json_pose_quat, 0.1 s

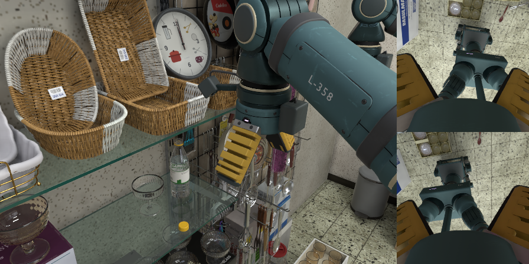R 429 -178 431, 0 0 -100, 0 -100 0, 87. L 427 185 426, 0 0 -100, 0 -100 0, 87. Camera 218 520 661, 63 -65 -43, -72 -70 -1
{"right": {"position": [0.429, -0.178, 0.431], "rotation": [0.000, -1.000, 0.000, 0.000], "gripper": 0.087}, "left": {"position": [0.427, 0.185, 0.426], "rotation": [0.000, 1.000, 0.000, 0.000], "gripper": 0.087}}

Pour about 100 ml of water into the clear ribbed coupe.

{"right": {"gripper": 0.078}, "left": {"gripper": 0.050}}
